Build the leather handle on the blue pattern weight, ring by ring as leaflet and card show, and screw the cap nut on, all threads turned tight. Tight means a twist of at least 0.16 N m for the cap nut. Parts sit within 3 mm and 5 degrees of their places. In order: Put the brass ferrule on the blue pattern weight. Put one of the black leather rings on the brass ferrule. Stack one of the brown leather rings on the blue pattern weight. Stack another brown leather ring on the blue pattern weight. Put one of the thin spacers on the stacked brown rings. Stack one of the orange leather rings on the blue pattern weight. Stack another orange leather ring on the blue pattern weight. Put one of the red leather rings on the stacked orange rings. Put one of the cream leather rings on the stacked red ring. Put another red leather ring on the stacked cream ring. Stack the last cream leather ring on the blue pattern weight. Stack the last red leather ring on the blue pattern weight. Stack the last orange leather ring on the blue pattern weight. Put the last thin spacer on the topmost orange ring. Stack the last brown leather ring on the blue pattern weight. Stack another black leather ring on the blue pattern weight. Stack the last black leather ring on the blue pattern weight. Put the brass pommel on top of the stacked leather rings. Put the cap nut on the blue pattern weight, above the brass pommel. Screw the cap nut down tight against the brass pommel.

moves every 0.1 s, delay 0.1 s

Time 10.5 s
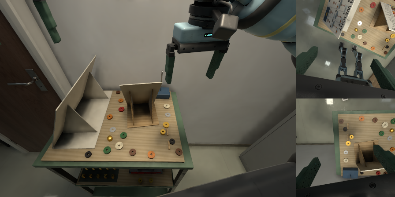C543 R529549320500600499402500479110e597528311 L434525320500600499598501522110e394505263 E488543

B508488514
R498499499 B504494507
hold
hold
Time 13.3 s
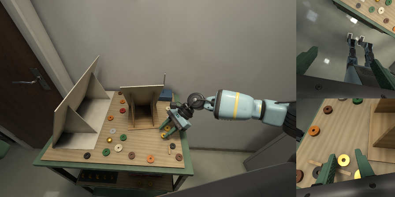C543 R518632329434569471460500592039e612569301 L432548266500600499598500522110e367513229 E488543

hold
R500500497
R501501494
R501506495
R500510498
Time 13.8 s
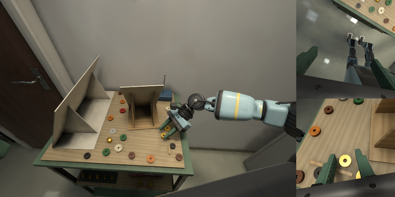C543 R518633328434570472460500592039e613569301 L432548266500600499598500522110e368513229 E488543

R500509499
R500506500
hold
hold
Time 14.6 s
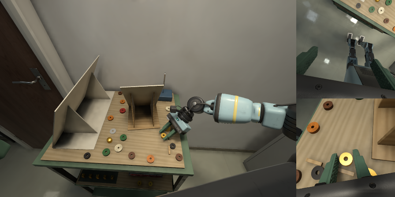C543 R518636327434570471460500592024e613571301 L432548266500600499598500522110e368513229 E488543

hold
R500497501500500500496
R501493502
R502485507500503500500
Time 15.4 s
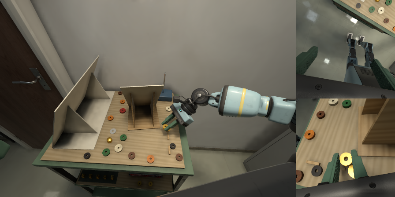C543 R521624338431570482475500597024e616564300 L432548266500600499598500522110e368513229 E488543

R510470543500516501500
R510471543500517501500
R510472542500517500500
R510471542500517500500
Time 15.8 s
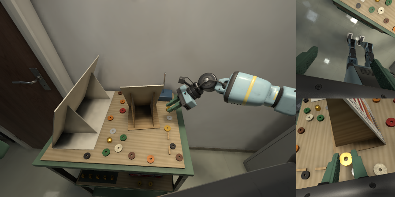C543 R526611357428569500500500600024e616559301 L432548266500600499598500522110e368513229 E488543

R510471543500517500500
R510472543501517500500e494484507
R509472542501517500500
R508471542500517500500
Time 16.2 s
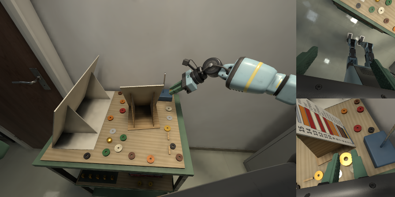C543 R530599376430569518525500597024e613553304 L432547266500600499598500522110e368513229 E488543

R508472542500518500500
R507473541500518500500
R507476540501517500500
R506484534501514500500
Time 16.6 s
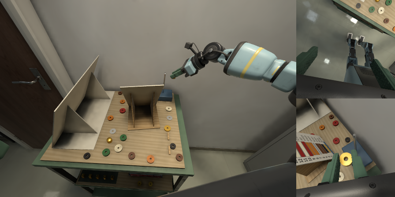C543 R533587394437569536550500587024e607547308 L432547266500600499598500522110e368513229 E488543

R505493525500510500500
R503498516500506500500
R502500509500504499500
hold
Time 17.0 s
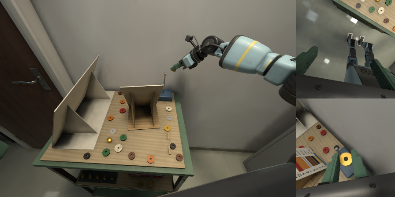C543 R535585402442570542559500581024e602546311 L432547266500600499598500522110e368513229 E488543

hold
hold
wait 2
R500501500
hold
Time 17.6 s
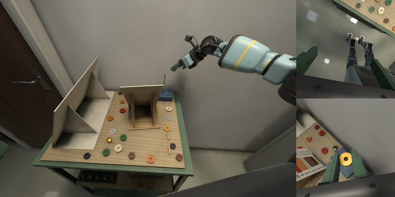C543 R535585402442570542559500581024e602546311 L432547266500600499598500522110e368513229 E488543

hold
hold
R484502499
R470504499501500501500
R471505500
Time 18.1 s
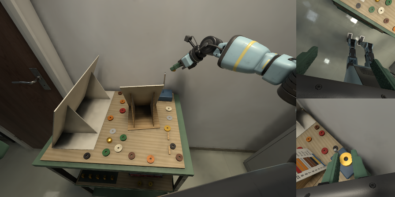C543 R530586402442570542559500581024e599546312 L432547266500600499598500522110e367513229 E488543

R482504500e490497504
R491503500
R498502500
R501505500
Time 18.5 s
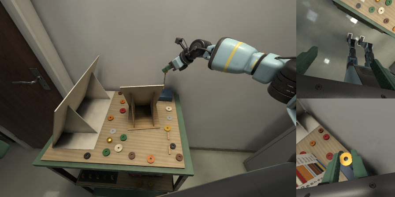C543 R523588403442569543559500581024e596546314 L432548266500600499598500522110e368513229 E488543

R500504500
R500506500
R500510500
R500519500
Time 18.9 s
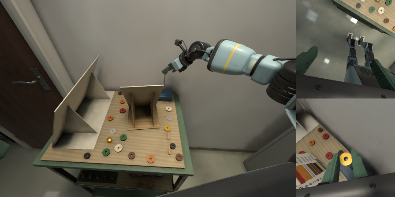C543 R523591402442569543559500581024e596547314 L432548266500600499598500522110e368513229 E488543

R500529500
R500538500
R500542500
R500544500
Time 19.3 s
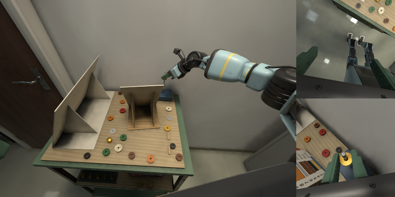C543 R523604402442569543559500581024e594555314 L432548266500600499598500522110e368513229 E488543

R500544500
R500540500
R500533500
R500520500
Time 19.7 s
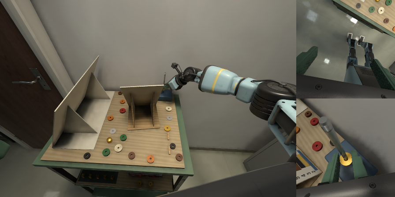C543 R523623402442569543559500581024e591565314 L432548266500600499598500522110e368513229 E488543

R500509500500500500513
hold
hold
hold
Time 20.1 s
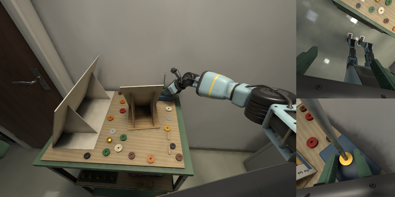C543 R523626403442569543559500581037e590567314 L432548266500600499598500522110e368513229 E488543

hold
hold
R506499495500499499500
R511497489499497499500
R515496478499495499500
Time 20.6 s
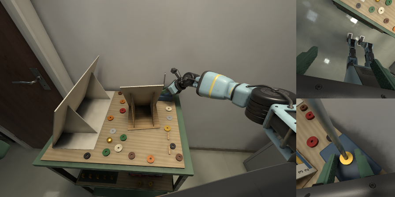C543 R525626401442570542558499581037e593566313 L432548266500600499598500522110e368513229 E488543

R514496467499492499497
R510498455499489499500e536490484
R504499446499487498500
R500502442499486498500
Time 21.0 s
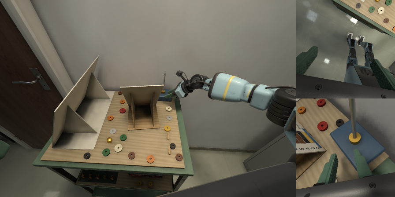C543 R530625385438571533547499588034e609562306 L432548266500600499598500522110e367513229 E488543

R497503441499486498500
R496504441498486498500
R496504441498486498500
R496505441499486498500
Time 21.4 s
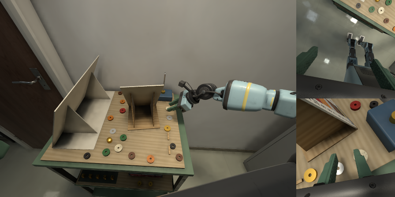C543 R529626359435574519528500596034e619560298 L432548266500600499598500522110e367513229 E488543

R496506441499486497500e515495486
R497506441499486497500e513495488
R497506443499487498500e511498488
R497508448499488498500e509501490
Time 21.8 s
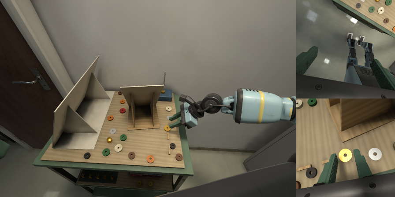C543 R528628334436576506508499600034e625559292 L432548266500600499598500522110e368513229 E488543

R498506456500490498500e507500492
R499507467500492499500e504501495
R499504480500495500500
R499502491
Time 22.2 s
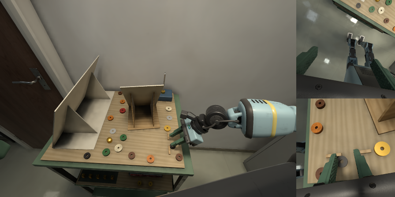C543 R527631317437577497495499600034e628559290 L432548266500600499598500522110e368513229 E488543

hold
hold
hold
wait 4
R500509500
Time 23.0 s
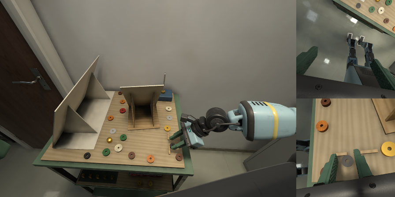C543 R527631315437577497494499600034e628559290 L432548266500600499598500522110e367513229 E488543

R500517500
R500514500499500499500
R500507500
hold
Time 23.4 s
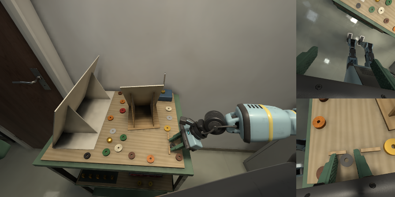C543 R527637315437578496494500600034e626561291 L432548266500600499598500522110e368513229 E488543

R500501500
R500500500501500500488
hold
hold
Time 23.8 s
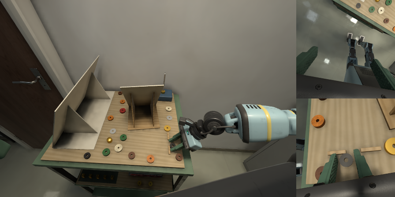C543 R527637315438578496494500600026e626561291 L432548266500600499598500522110e368513229 E488543

hold
hold
R500497501499500500495
R500492503
R500485509500502500500
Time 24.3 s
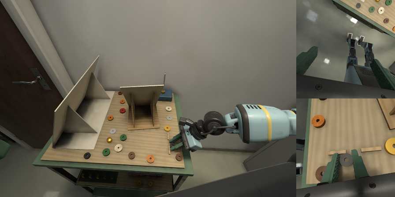C543 R527636315438578496494500600025e626561291 L432548266500600499598500522110e367513229 E488543

R499479517500504500500
R498474530500507500500
R498472542500510500500
R497471546500511501500
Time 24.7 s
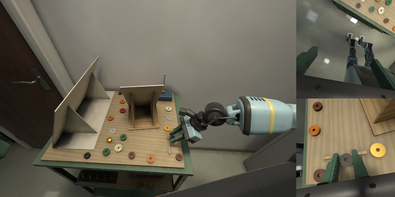C543 R527626326437578501502500600025e625557293 L432548266500600499598500522110e367513229 E488543

R497472547501511501500e490488512
R498472547501511500500
R498472547500511500500
R498473547500511500500
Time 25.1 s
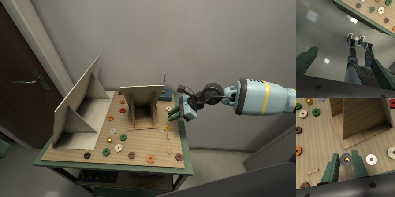C543 R526614346438578512519500598025e620553298 L432548267500600499598500522110e367513229 E488543

R498472548501511500500
R498473548501511500500
R498473548500512500500e480488516
R498474547500512500500e477487517
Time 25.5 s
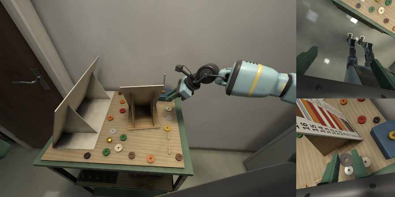C543 R524602367441578522535500594025e612549305 L432548267500600499598500522110e367513229 E488543

R498475548501511500500e475489516
R498476549501511500500
R498479548500511500500
R498486543500510499500
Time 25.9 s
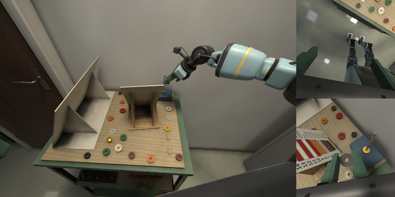C543 R523591389445577531550500587025e599545312 L432548267500600499598500522110e367513229 E488543

R499493535501508499500
R499499523501506500500
R500502513
R501502506500501500500
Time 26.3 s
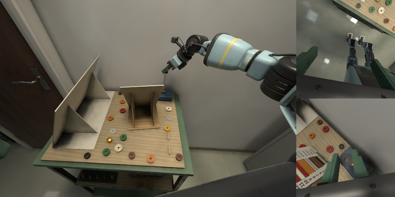C543 R523589402449578537559500581025e590545316 L432548267500600499598500522110e368513229 E488543

hold
hold
R500502500
R500504501
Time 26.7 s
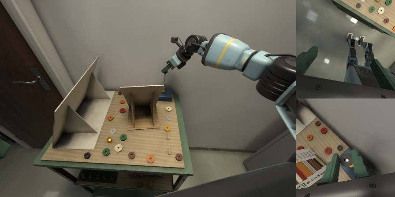C543 R523589403449578537559500581025e590545316 L432548267500600499598500522110e368513229 E488543

R499505501
R499504501
R500505500
R500510500
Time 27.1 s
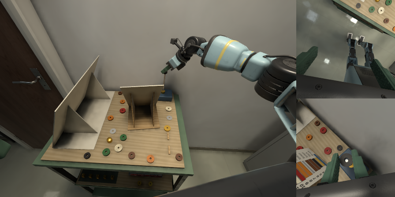C543 R523591403449578537559500581025e589546316 L432548267500600499598500522110e367513229 E488543

R500520501
R500527501
R500534500
R500538500
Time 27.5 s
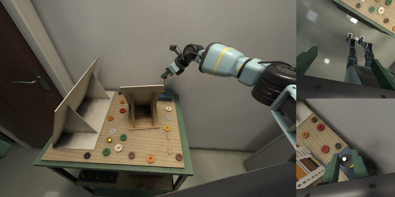C543 R523602403449578537559500581024e589552316 L432548267500600499598500522110e368513229 E488543

R501540500
R501540500
R501536500
R501530500
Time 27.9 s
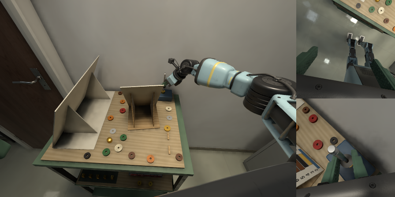C543 R523619403449578537559500581024e586561316 L432548267500600499598500522110e368513229 E488543

R501519500
R501508500500500500514
R501502500
hold
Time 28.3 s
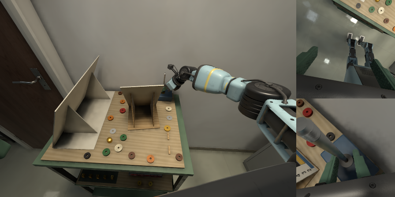C543 R523624403449578537559500581038e585564316 L432548267500600499598500522110e367513229 E488543

hold
hold
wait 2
R505499496
R511499490500498500500
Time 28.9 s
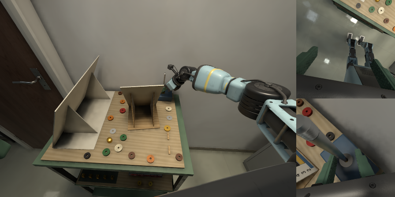C543 R524624402449578537559500581038e586563316 L432548267500600499598500522110e368513229 E488543

R514499481500496500500e528493492
R513499471500494500504
R507498460500492500500
R499498452500490499500
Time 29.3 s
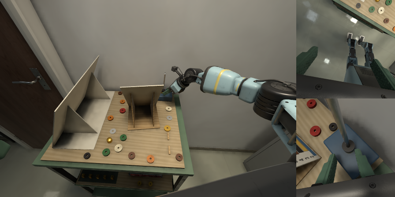C543 R529623390446578533552500585042e600560311 L432548266500600499598500522110e367513229 E488543

R493501447499489499500
R489501446499489499500
R486502447499489499500
R485501448499489499500
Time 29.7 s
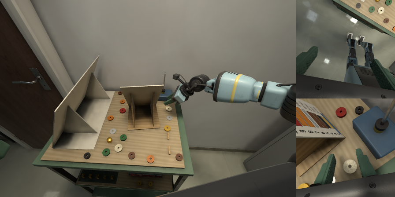C543 R526623370444579525540499592042e611558305 L432548266500600499598500522110e367513229 E488543

R484502447499489499500e510494494
R483502447499489499500
R481502449499489499500
R479502450499488498500
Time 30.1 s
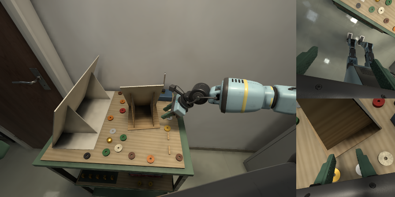C543 R518624344441580514522499597042e615556303 L432548266500600499598500522110e368513229 E488543

R474504452499487498500
R469505455499487498500
R465507460499487498500e475503516
R462508463500487498500e467503519
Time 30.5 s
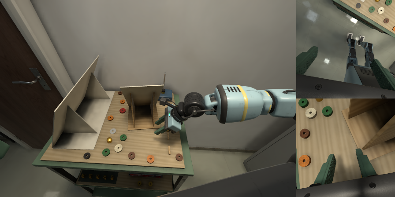C543 R507626326442582503505500600042e608558307 L432548266500600499598500522110e368513229 E488543

R460508466500487497500
R459509467500487497500
R462508471500489498500
R469507476500491498500
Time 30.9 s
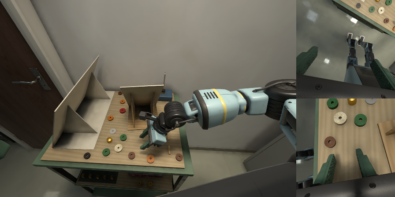C543 R489630311446584492486500599042e591561315 L432548266500600499598500522110e368513229 E488543

R478505483500493499500e473502508
R486503489500495499500
R493501495
hold
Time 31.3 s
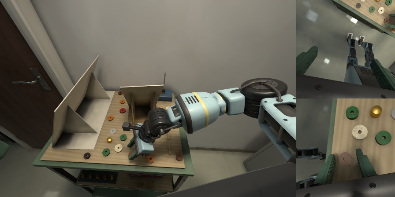C543 R481631304449585487476500597042e582561317 L432548266500600499598500522110e368513229 E488543

hold
hold
hold
R502510499
R503518498
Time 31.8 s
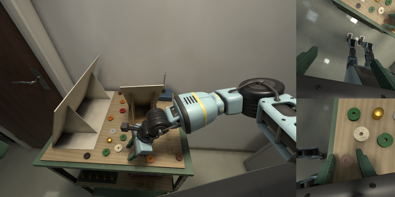C543 R481632304449585487477500597042e582562317 L432548266500600499598500522110e368513229 E488543

R502515499
R500507500
hold
hold
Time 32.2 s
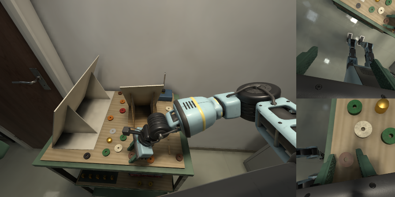C543 R481637304449585487476500597042e582565316 L432547266500600499598500522110e368513229 E488543

R500500500500500500482
hold
hold
hold
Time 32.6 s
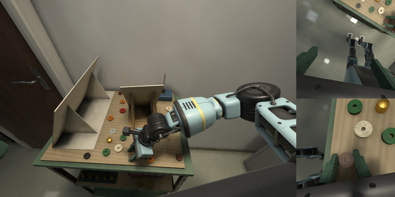C543 R481637304449585487476500597029e582565316 L432548266500600499598500522110e368513229 E488543

R500499500
R501497500500500500495
R502492502
R508483507500503500500
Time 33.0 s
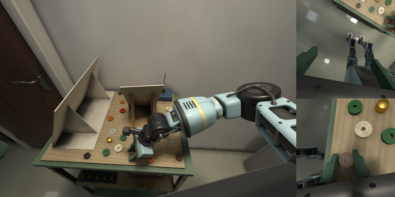C543 R482635304449585488477500597029e583564316 L432548266500600499598500522110e368513229 E488543

R514474513500506500500
R522469519500508501500
R529467526500510501500e533477491
R532467530500512500500e534476488
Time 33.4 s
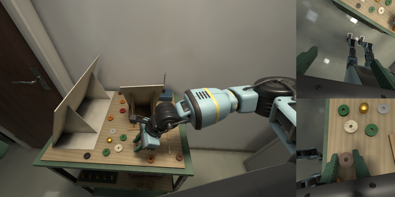C543 R491623312447584494489500599029e594556314 L432548266500600499598500522110e368513229 E488543

R531468532500514500500e532480487
R531471533500514500500e530484486
R531473534500514501500e527486485
R531473537500514501500
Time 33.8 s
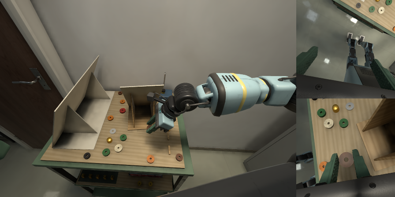C543 R505610327446584505510500600029e608548308 L432548266500600499598500522110e368513229 E488543

R531476538500514500500
R531479541500514500500
R530480543500513500500
R527482545500513500500
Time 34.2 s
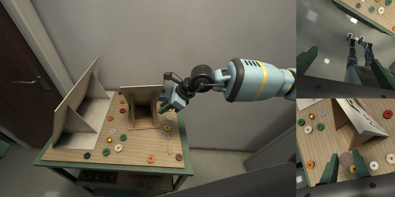C543 R518600345448584516530500595029e615545303 L432548266500600499598500522110e367513229 E488543

R523483547501514500500
R517485550501515500500e492492506
R511486552500515500500e485491511
R506486553500514499500e478493515
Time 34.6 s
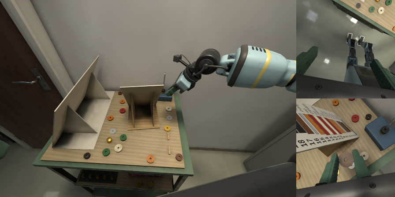C543 R526592369453584528552501585029e612542305 L432547266500600499598500522110e368513229 E488543

R501487553500513499500e472494517
R497490553500512499500
R495493553501512499500
R494498547501510499500
